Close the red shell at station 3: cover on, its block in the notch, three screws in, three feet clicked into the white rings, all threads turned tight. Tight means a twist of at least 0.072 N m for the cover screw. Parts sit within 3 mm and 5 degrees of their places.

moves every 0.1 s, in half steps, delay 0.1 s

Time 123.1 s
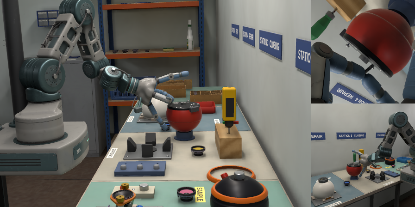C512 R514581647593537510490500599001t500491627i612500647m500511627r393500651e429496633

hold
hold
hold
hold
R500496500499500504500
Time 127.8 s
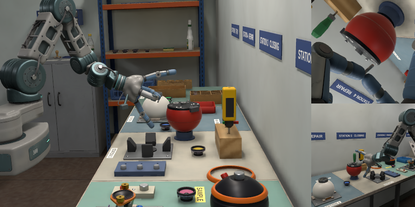C512 R503579647592539509490500600001t500491627i612500647m500511627r393500651e414494629

R534502498502498498500
R528504500
R524506501
R518506502
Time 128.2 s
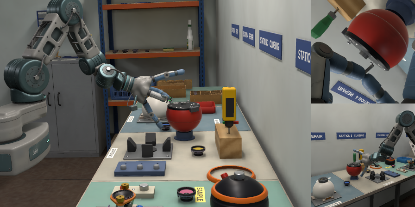C512 R510579647592538509490500599001t500491627i612500647m500511627r393500651e420495628

R514506500
R508506499
R506504501
hold
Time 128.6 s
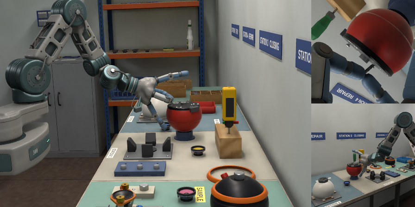C512 R514581647592538510490500599001t500491627i612500647m500511627r393500651e423497629

hold
hold
R500502500500500498500
R498504500501500496500
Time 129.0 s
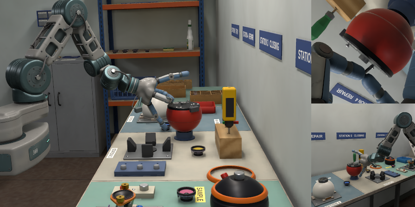C512 R514581647592537510490500599001t500491627i612500647m500511627r393500651e423497629

R498504500501500496500
R498504500501500496500
R500504498501500494500
hold
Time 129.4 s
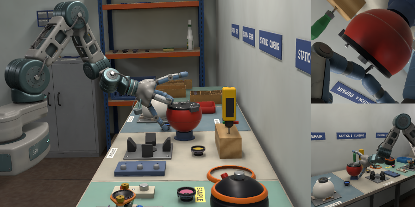C512 R514582647594534510489500599001t500491627i612500647m500511627r393500651e424500631

hold
R498500500
hold
hold
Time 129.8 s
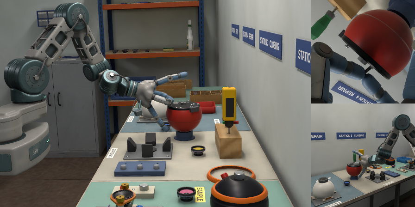C512 R513582647594533510489500599001t500491627i612500647m500511627r393500651e424500632

R500500498501502496500
R500502498
R500504500501500494500
R500502500499500492500
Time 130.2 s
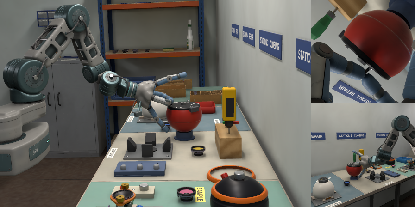C512 R513582647595530510490500600001t500491627i612500647m500511627r393500651e424502634

R498504500499500490500
R496504499501500490500
R498504500501500490500
R500502500501500490500
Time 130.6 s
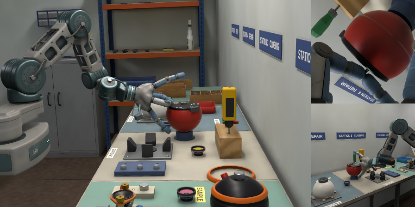C512 R513583647596524510490500599001t500491627i612500647m500511627r393500651e424507637

hold
R500500500
hold
hold
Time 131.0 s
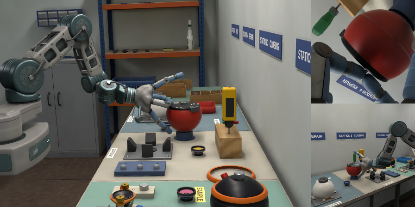C512 R513583647597521510490500599001t500491627i612500647m500511627r393500651e425510639

Ri503500498
Ri504500497
hold
Ri504500497
Ri504500497
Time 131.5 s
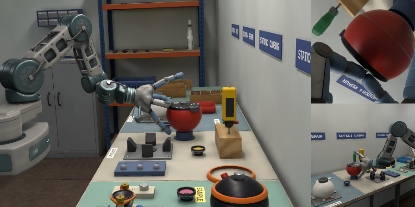C512 R513583647597521510490500600001t500491627i617500644m500511627r393500651e425510639

hold
Ri503500497
hold
hold
R498500500501500496500
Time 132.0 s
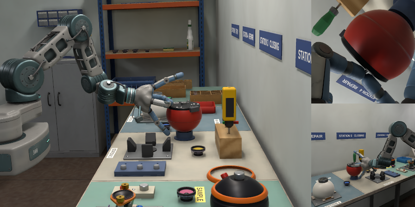C512 R513583647597521510490500600001t500491627i620500641m500511627r393500651e425510639

R498500500501500492500
R498500500501500490500
R498500500502500488500
R498500500502500488500
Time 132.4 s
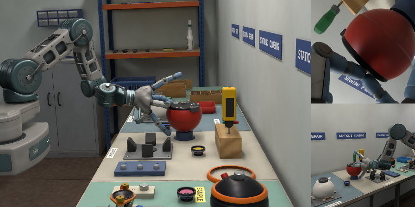C512 R513583647598515510490500599001t500491627i621500640m500511627r393500651e425514640

R498498500502500488500e493532505
R498498500501500490500
R498500500501500492500
Re492512497
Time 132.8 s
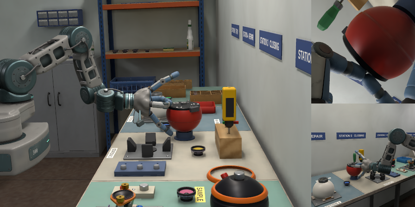C512 R512583647599507510490500599001t500491627i621500640m500511627r393500651e423522642

R500500500500500498500
hold
hold
hold
